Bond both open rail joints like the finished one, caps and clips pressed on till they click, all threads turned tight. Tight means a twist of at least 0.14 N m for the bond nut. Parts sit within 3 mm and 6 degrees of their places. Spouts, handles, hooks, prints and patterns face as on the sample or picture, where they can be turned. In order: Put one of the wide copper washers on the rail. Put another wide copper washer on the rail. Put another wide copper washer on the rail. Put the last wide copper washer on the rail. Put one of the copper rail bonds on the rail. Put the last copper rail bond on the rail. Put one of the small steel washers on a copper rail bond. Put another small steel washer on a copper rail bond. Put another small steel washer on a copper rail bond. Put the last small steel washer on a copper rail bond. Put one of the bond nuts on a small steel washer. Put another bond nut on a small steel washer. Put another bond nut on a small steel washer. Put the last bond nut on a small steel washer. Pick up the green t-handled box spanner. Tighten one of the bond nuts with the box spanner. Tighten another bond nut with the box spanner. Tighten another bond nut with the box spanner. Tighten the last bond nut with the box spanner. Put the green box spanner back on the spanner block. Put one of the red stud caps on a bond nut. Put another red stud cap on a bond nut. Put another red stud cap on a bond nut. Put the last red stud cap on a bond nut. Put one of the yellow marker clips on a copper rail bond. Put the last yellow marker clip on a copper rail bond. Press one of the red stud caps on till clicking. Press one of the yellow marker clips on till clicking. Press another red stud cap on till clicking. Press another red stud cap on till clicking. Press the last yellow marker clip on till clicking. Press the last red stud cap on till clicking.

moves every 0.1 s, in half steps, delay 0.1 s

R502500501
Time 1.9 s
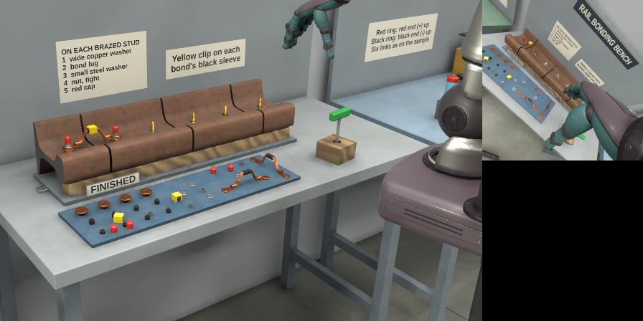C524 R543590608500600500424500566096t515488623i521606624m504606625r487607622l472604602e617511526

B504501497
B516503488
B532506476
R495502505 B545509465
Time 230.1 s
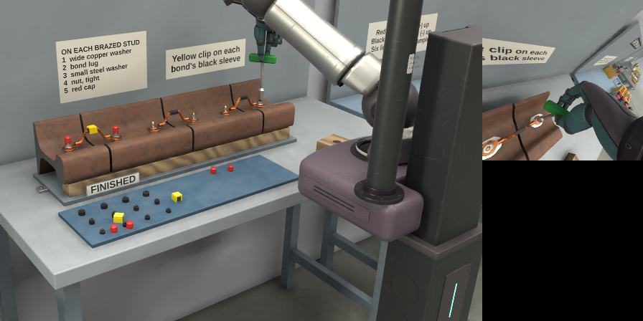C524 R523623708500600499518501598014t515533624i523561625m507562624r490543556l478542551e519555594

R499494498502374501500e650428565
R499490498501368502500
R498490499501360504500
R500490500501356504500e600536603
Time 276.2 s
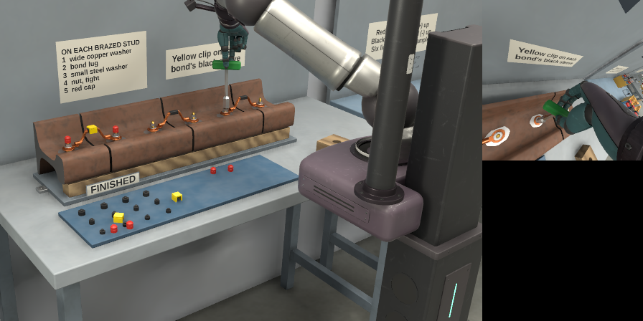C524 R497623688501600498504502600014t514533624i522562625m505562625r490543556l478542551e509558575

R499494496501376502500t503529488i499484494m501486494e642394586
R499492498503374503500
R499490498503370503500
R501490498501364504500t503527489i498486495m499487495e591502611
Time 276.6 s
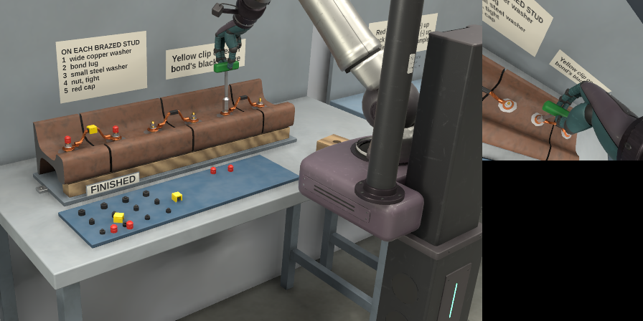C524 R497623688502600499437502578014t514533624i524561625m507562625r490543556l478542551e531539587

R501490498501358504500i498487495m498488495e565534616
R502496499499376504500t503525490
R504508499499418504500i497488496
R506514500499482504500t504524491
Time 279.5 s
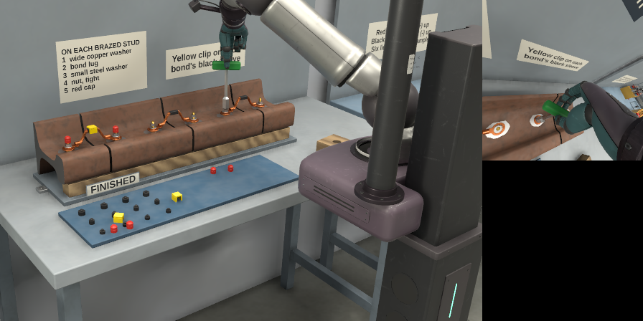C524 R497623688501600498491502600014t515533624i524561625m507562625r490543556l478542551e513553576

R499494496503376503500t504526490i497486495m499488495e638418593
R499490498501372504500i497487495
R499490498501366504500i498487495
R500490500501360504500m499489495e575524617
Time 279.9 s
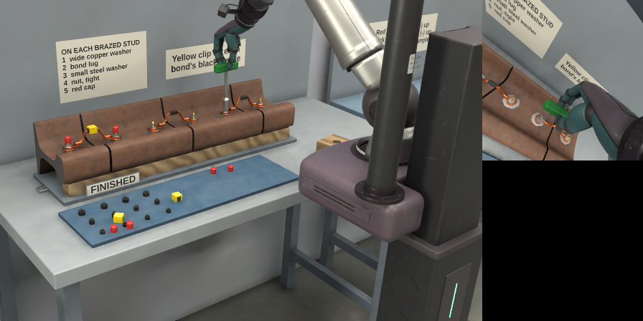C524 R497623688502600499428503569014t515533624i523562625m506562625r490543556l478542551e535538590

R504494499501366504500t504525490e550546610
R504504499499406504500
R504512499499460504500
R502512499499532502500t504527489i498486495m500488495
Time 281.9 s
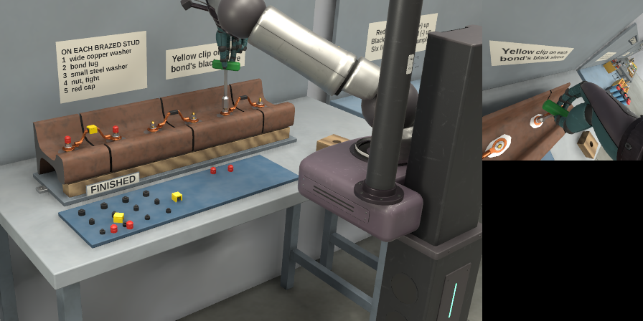C524 R497623689500600499524501597014t515533624i524562625m507562625r490543556l478542551e505565575

R502498499501374502500t503526490
R501496498504376501500
R499492498503376503500e637424597
R499490498503370503500e618462604
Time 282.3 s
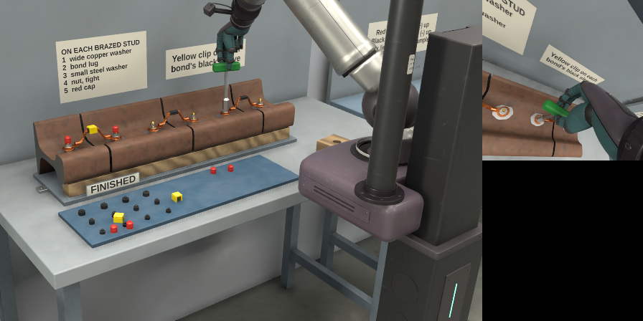C524 R497624688501600498454502589014t515533624i524562625m507562625r490543556l478542551e525543583

R499488498501364504500e593498611
R501490498501358504500e569530617
R504496499499374504500
R506508500499414504500
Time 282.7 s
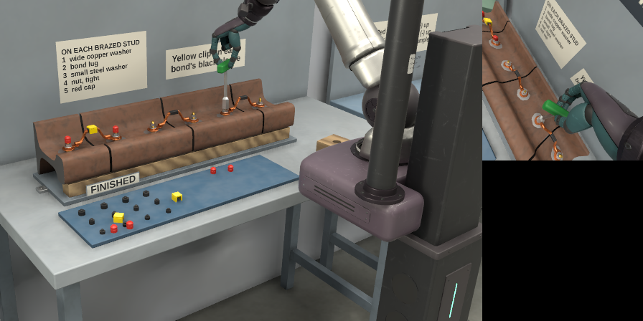C524 R497623688502600500405502531014t515533624i524562625m507562625r490543556l478542551e542539600

R504514499499474504500
R502512499499546502500t503525490i498487495m499489495
R501508498500600500500
R502508499500630500500e447464400
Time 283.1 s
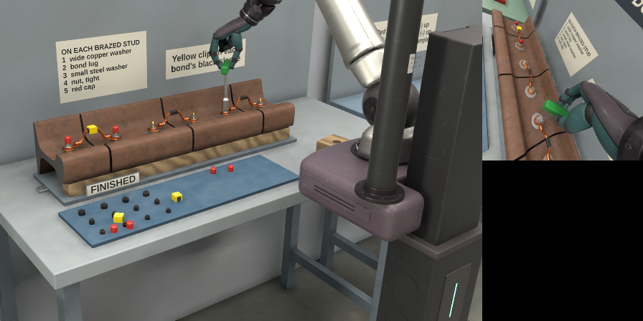C524 R497624688501600500402501521014t515533624i524561625m507562625r490543556l478542551e545543607

R504508501500638500500t504528488i497486495m499487494e421486391
R504508501500634500500e393516391
R504508501500628500500t504530487e371552395
R504508501502624499500i498485494m499487494
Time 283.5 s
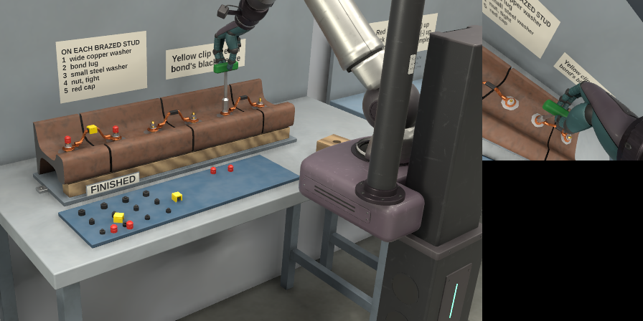C524 R497624688501600498444502583014t515533624i523561625m507562624r490543556l478542551e534539590

R504506501502624499500t504531486m499486494
R502504501502626499500
R502504501502632499500
R504504501503620497500e422644503
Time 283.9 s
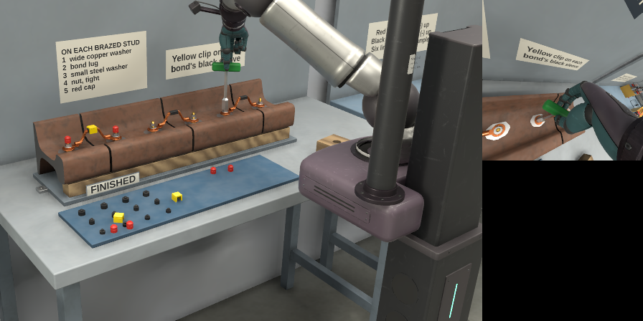C524 R497624689500600498511502599014t515533624i524561625m507562625r490543556l478542551e512554576

R504504499503584497500
hold
Rt504530487
hold
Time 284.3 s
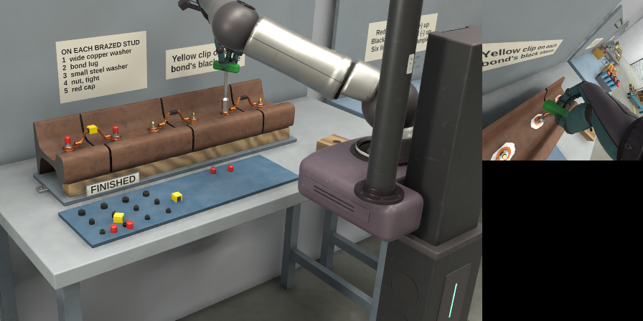C524 R497624689500600500553500585014t515533624i524562625m507562625r490543556l478542551e503572577

hold
R502496501t504529488i498486495m498487494
R502488501500494500500
R502486501500454500500
R502488499499410502500
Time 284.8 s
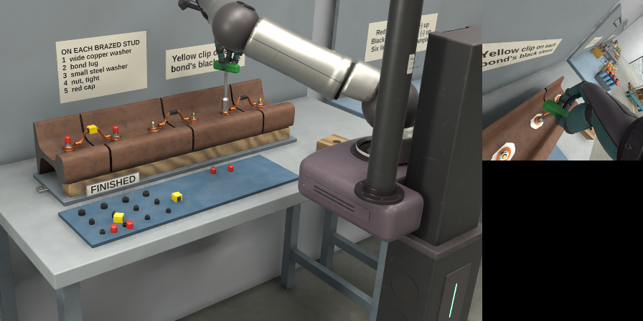C524 R497624689501600499553500585014t515533624i524562625m506562625r490543556l478542551e503572577

R503492497499380502500
R503496497501372502500t503528488e607354526
R501498498502374501500
R501496498502376501500
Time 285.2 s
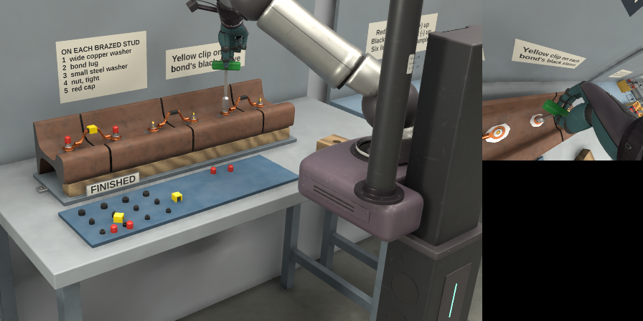C524 R497623688501600498498502600014t515533624i524562625m505562625r490543556l478542551e513553576

R501494498501376502500
R501490498503372505500e624456605
R501488498503366505500e598494609
R501490498501360504500e572528614
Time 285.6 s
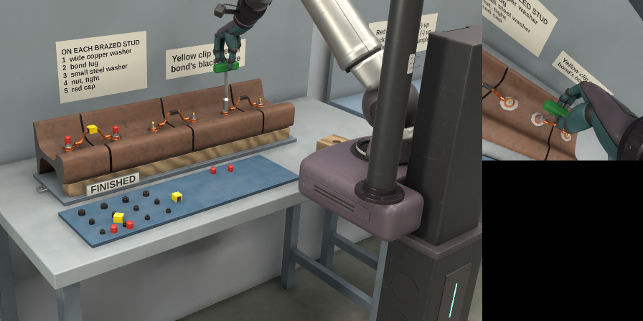C524 R497624688502600498433503574014t515533624i524562625m505562625r490543556l478542551e535538591

R502496499501370504500e548548609
R504506499499410504500
R504514499499464504500
R503512497499530502500
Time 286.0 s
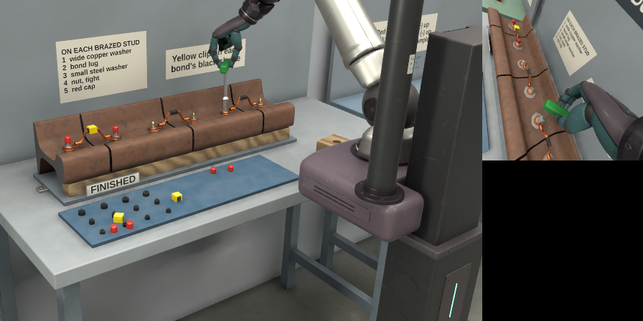C524 R497623688501600501401501512014t515533624i524562625m505562625r490543556l478542551e544543607

R502506499499578502500
R502506499500608500500
R504508501498618499500e443476407
R504508501498622499500e417496402
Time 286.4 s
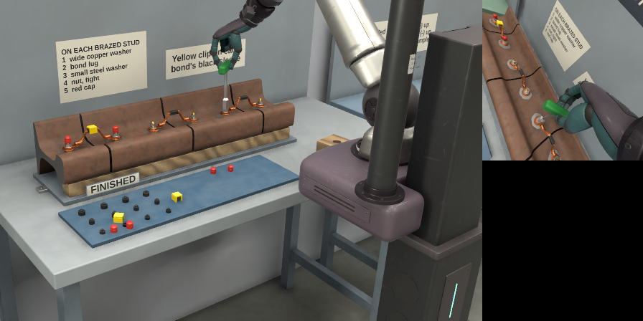C524 R497624688501600500408500540014t515533624i524562625m505562625r490543556l478542551e543539601

R502506501500612500500
R502506499502578501500
Rt503529487
R504506499
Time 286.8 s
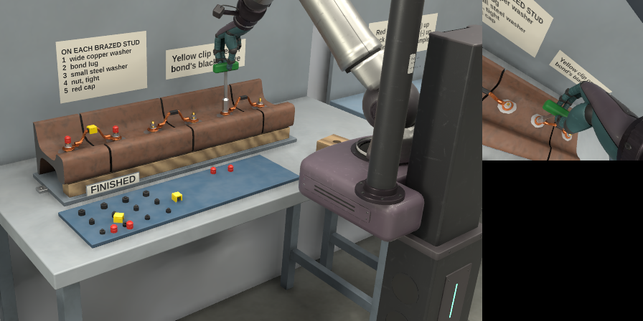C524 R497624688500600499448501586014t515533624i524562625m505562625r490543556l478542551e530540587

hold
hold
R502508499498540499500t504530487i498484494m500485493
R504508499498578499500
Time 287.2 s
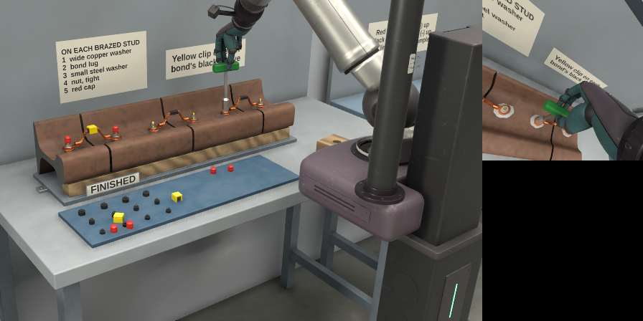C524 R497624688500600500453500589014t514533624i524562625m505563625r490543556l478542551e529540585

R502506499501608498500e367620427
R501504498502612499500
R501504498502584499500
R501504498502548499500
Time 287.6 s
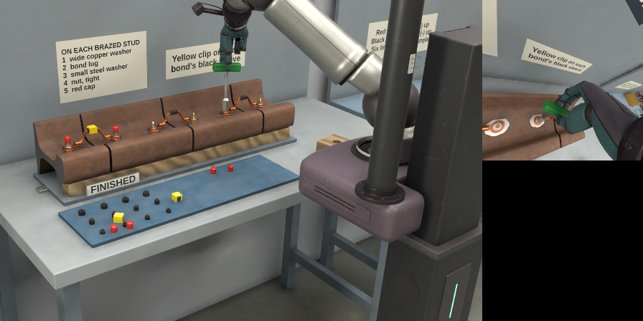C524 R497624689500600499501501600014t513533624i525561625m507563625r490543556l478542551e512554576

Rt505529488i496486495
hold
hold
Rt505529488m499486494
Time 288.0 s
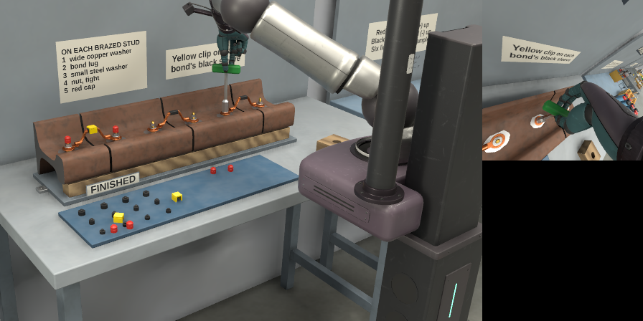C524 R497625689501600500521500598014t514533624i523562625m506563625r490543556l478542551e507562574

R502492499
R504482499
R502478499500480500500
R502482501499442502500
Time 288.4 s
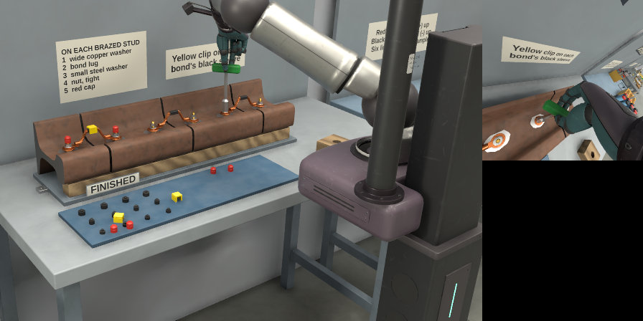C524 R497625688501600500521500598014t515533624i523562625m506563625r490543556l478542551e507562574

R502494499498408501500e591392538
R504498499499388502500
R503498497499382502500
R501494498501380502500e634424594
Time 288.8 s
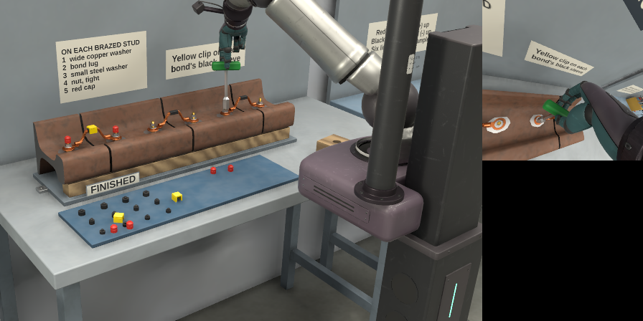C524 R497623688501600498480502598014t515533624i523562625m506563625r490543556l478542551e519547579

R499490498501378502500
R499490498503378503500
R501492498501378504500t503528488e568518600
R503494497501378504500e547540600
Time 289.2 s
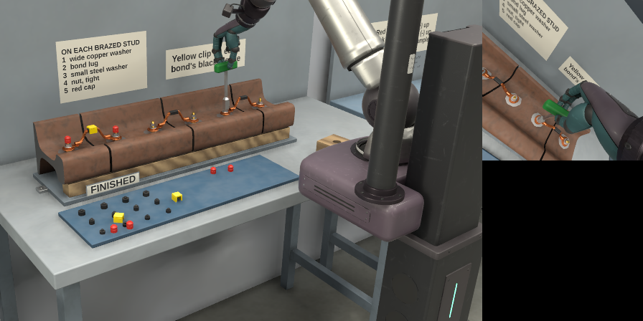C524 R497623688502600499422502563014t515533624i523562625m506562625r490543556l478542551e539538594

R505502497499398504500
R505512497499436502500
R505518497498492501500
R501512498498548501500
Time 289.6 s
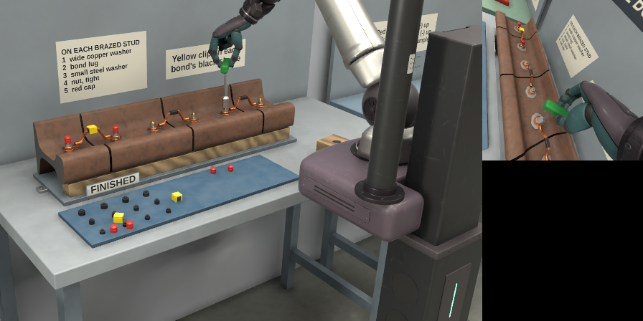C524 R497623688501600501400501508014t515533624i523562625m506562625r490543556l478542551e545543608

R501506498498590499500
R501506498500612500500e456466413
R502508501501620498500
R504506501500624500500
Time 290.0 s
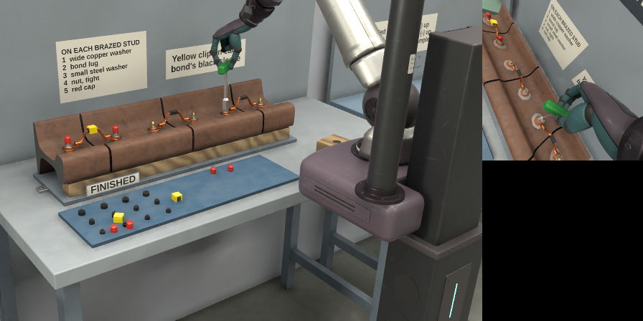C524 R497624688501600499410501544014t514533624i523562625m506563625r490543556l478542551e542539600

R504502501502604501500
R504496501504566501500
hold
R504496501
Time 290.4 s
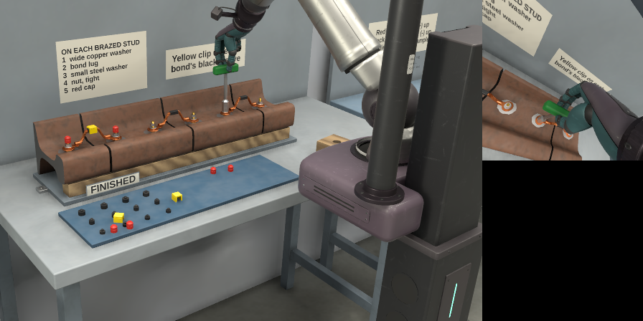C524 R497625688500600499450501587014t514533624i523562625m506563625r490543556l478542551e530540586

hold
hold
R504498499498540499500t505527489i499487495e445536468
R506498502498578499500
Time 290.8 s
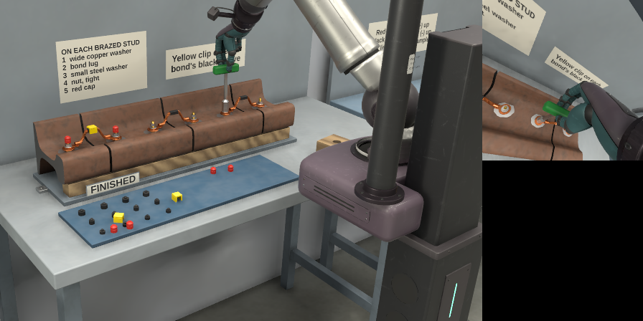C524 R497625688500600500453500589014t513533624i523562625m506563625r490543556l478542551e529540585

R502498501500608500500
R500496500502612499500e376636440
R501496498504584499500t508527489i498489496
hold
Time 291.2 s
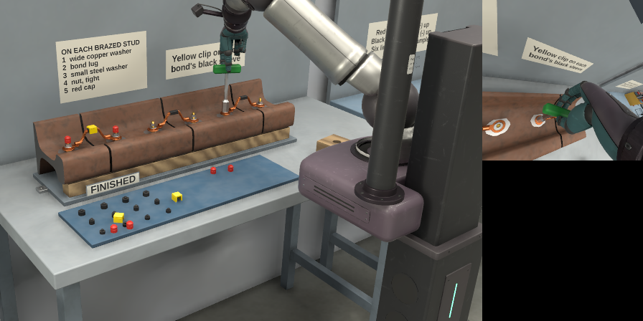C524 R497625689500600499501501600014t510533624i524560624m507564625r490543556l478542551e512554576

Rt512527489m499483493
R504496499500506500500
hold
hold
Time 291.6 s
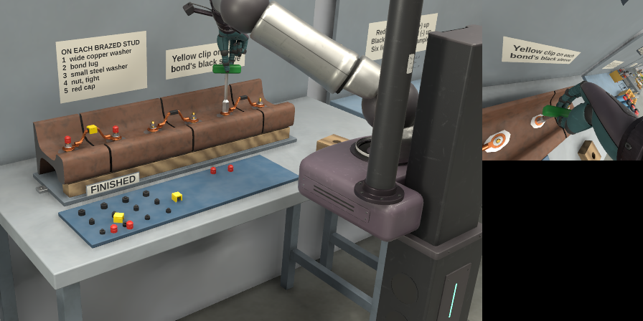C524 R497625688500600500521500598014t510533624i523559624m508565626r490543556l478542551e506562573

R504496501t513527489i498491497m498483492
R504496501500506500500t514527489
R504496501500518500500
R504496499500528500500t514526489m497483492
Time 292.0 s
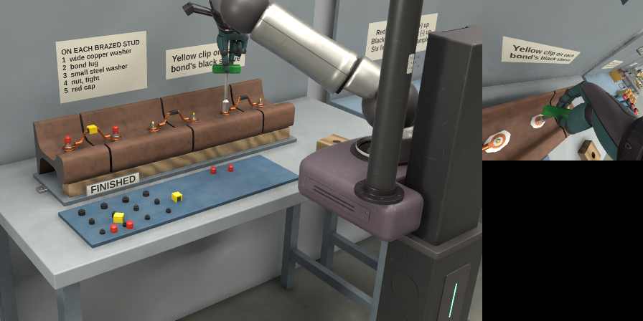C524 R497625689500600500522500598014t510533624i523560625m508565625r490543556l478542551e506562574

R504496499500532500500
R504496499500528500500
Rt515527489
R504496499500510500500t515528488
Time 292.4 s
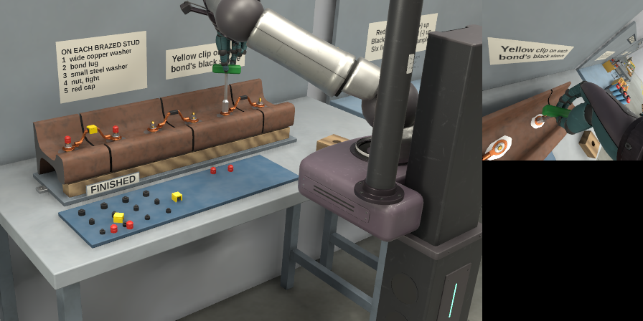C524 R497625688500600500536500593014t510533624i523559625m506564625r490543556l478542551e504567574

R504496499
hold
Rt516528488
R504496501500500500500t513522492i499493497m499487494
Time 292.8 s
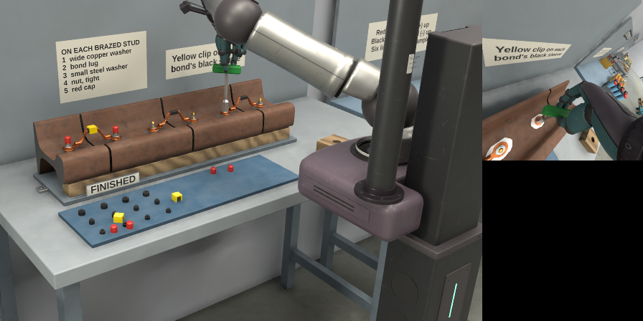C524 R497625688500600500539500592014t511533624i523559625m506565625r490543556l478542551e504568574

R504498499500490500500t505508498i500498499m500495498
R504498499500478500500t500499500i500501500m500501500
R503498497500468500500t500497500i500503500m500503500
R503500497500464500500t500495500i500505500m500505500
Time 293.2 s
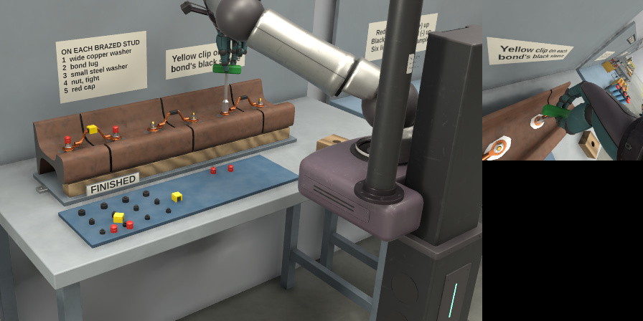C524 R497625689501600500532500595018t510531624i523561625m507566626r490543556l478542551e504566574

R503502497500462500500t502493500i500507501m500506500r500498504l501498502
R503502497500464500500t503495500i500505501m500501500r500499504l500498505
R503500497500474500500t503498500r500498507l501498505
Rt502500500l500499502e508488502
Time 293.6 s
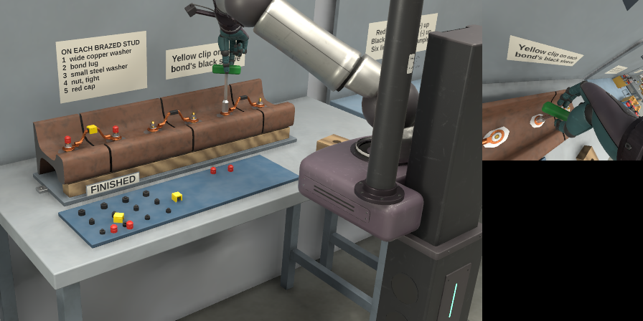C524 R497626688501600500511500599029t513524624i523568625m507570626r490541559l478540554e508559574

Rt502501500r500500504l500500502
Rr500500502l500500502
Rr500500502
Rr500500502l501500502
Rt500509500i500495500m500494500
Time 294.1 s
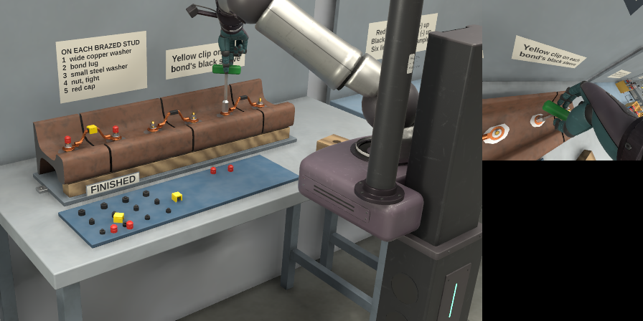C524 R497626688501600500508500600028t515525624i523568625m507569625r490540565l478539558e509557574

Rr500500501
Rt500504500i500495500m500494500l500500501
Rt500499500i500499500m500499500
Rt501512496i499494498m499493497r500500499l500500499
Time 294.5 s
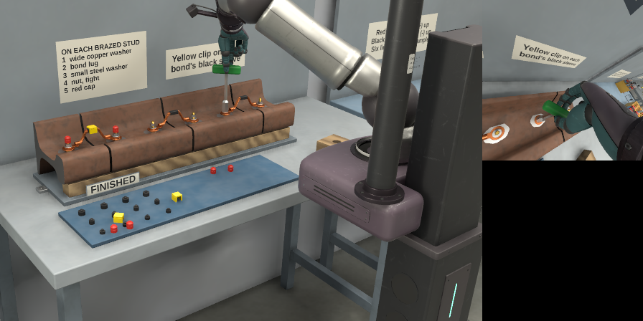C524 R497626688501600500508500600018t515530624i523563626m507564626r490540566l479539559e509557574

Rt503527490i498488495m499488494r500500497l500500497
Rt504535484i498483493m499484492l501500497
Rt504533485r500500497l501501497
Ri498483494m499483492r500500497
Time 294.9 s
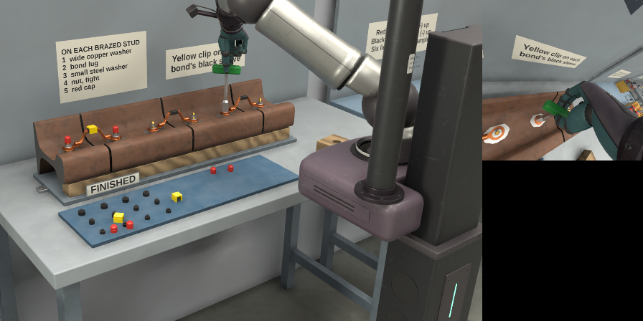C524 R497626688501600500508500600014t515533624i523562625m507563625r490540563l479539557e509557574

Rr500500497l500500498
Rr500500497l500500498
hold
Rt504531486i497484494m498484493r500501497l500501498
Rt504530487i497485494m498485493l500501498
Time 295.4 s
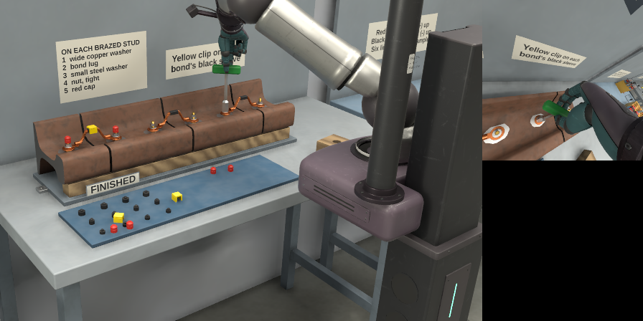C524 R497626688501600500508500600014t515533624i524561625m507563625r490540560l479540554e509557574

R502496499t504528488
R502486501i498485495m499486494r499501498l500501499
R502474501499498502500l500501499
R502462501499488502500
